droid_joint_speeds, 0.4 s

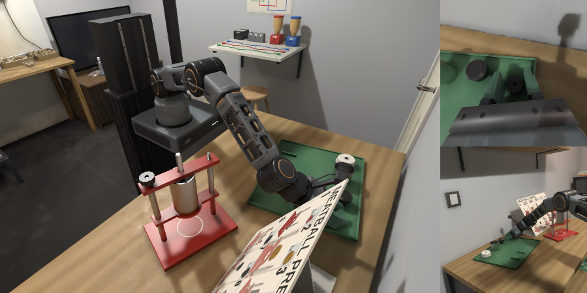R joints 18 64 58 74 37 80, 768 -119 35, 73 37 -57, 45 -89 0, 37. Torso joints 476. Base. Camera 810 -605 545, -52 62 -58, 78 62 -4

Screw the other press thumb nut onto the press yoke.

[0.00, 0.01, -0.01, -0.01, 0.00, 0.01, 1.00, 0.000, 0.000, 0.000, 0.000]
